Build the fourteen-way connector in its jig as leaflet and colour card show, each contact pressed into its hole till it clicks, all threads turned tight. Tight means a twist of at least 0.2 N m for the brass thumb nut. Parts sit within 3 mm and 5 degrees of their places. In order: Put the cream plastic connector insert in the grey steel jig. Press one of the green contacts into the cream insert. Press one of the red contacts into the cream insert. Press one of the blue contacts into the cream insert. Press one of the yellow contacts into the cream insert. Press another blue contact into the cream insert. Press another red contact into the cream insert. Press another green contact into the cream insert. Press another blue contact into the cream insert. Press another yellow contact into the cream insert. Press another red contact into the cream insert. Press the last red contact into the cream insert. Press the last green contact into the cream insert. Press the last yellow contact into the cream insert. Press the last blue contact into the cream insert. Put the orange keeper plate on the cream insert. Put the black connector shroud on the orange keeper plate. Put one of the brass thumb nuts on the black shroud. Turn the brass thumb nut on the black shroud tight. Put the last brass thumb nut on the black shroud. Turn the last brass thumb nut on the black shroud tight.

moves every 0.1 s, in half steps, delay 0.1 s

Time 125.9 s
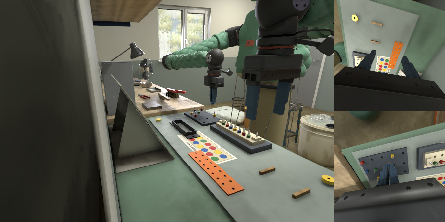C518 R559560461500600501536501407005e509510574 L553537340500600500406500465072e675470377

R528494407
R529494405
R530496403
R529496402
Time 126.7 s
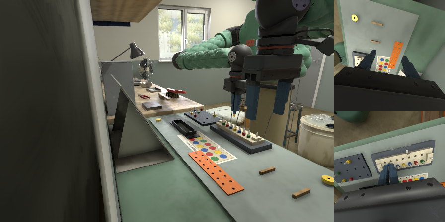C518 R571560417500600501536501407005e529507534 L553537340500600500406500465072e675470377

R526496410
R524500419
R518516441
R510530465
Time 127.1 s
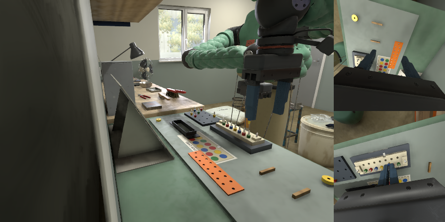C518 R577560397500600501536501407005e542504519 L553537340500600500406500465072e675470377

R504534488
R500532500
R500518503
R500504503
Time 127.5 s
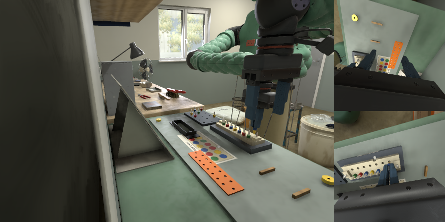C518 R577568394500600500536500407005e545507517 L553536340500600500406500465072e675470377

hold
hold
hold
R500498503
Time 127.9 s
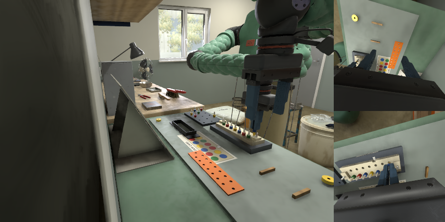C518 R578568394500600500536500407005e545507517 L553536340500600500406500465072e675470377

R499500504
R502502504
R502504504
R502506504
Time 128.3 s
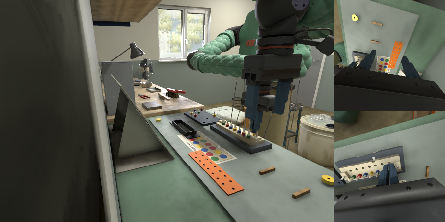C518 R578569394500600500536500407005e545507517 L553537340500600500406500465072e675470377

R500506503
R500506503
R500506503
R500506503
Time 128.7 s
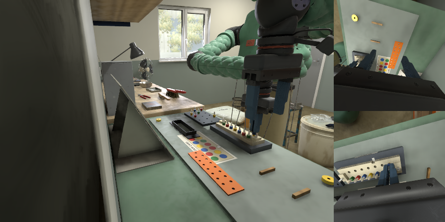C518 R577571394500600500536500407005e545508517 L553537340500600500406500465072e675470377

R502506504
R502506504
R500506503
R500512503
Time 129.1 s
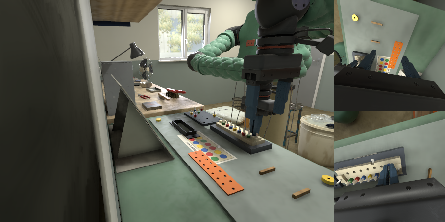C518 R578573394500600500536500407005e545509517 L553536340500600500406500465072e675470377

R500514503
R500514503
hold
hold
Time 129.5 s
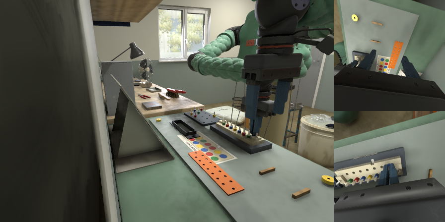C518 R578573394500600500536500407005e546509517 L553536340500600500406500465072e675470377

R500502503e518512488
R500496503500502500510
R500494503500502500508
hold
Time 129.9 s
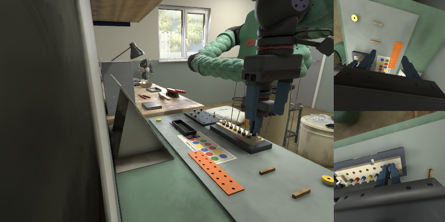C518 R577573394500600500535500406015e546510517 L553537340500600500406500465072e675470377

hold
R501492506
R502476504
R500460507498500499505
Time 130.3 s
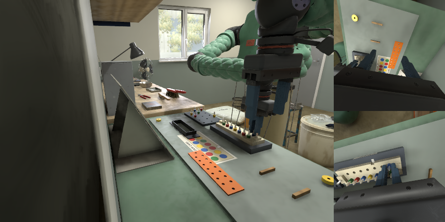C518 R578571394500600500535500406013e545509517 L553536340500600500406500465072e675470377

R493458534
R485466565
R477478587
R475490600e449518564
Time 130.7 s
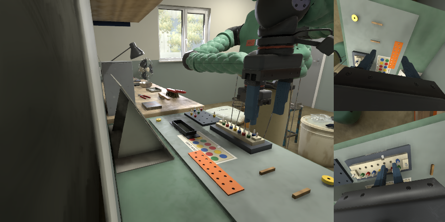C518 R575565406500600499535499406018e535507527 L553537340500600500406500465072e675470377

R474498605e450524573
R476498601e456522572
R476498601
R477498604
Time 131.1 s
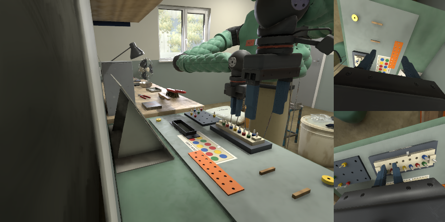C518 R569564428500600499535499406018e522511546 L553536340500600500406500465072e675470377

R474498605
R475498600
R475500603
R476500601e471510581
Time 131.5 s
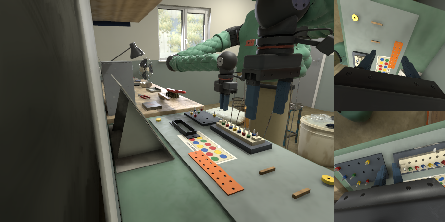C518 R564564447500600499535499406018e515511561 L553536340500600500406500465072e675470377

R480508582e482514566
R484522563e491518550
R493534537e500522527
R498542516
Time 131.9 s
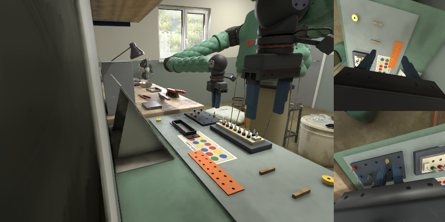C518 R560569463500600499535499406018e509514579 L553536340500600500406500465072e675470377

R498542506
R499534504
R502518504
hold
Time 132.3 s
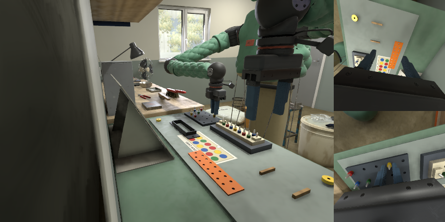C518 R560577464500600500535500406018e510518581 L553537340500600500406500465072e675470377

hold
hold
R500498503500498500482
hold
hold
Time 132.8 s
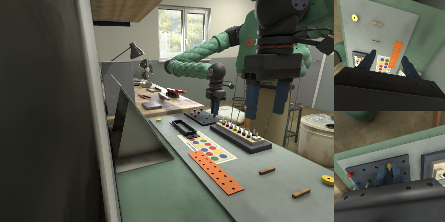C518 R560577464500600500536500407005e510518581 L553536340500600500406500465072e675470377

hold
R500494503
R500478503
R502458501
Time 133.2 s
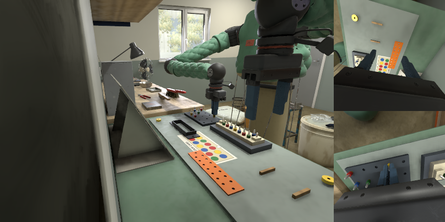C518 R560577464500600500536500407005e510517581 L553537340500600500406500465072e675470377

R504434495
R506424485
R513442451
R523464413
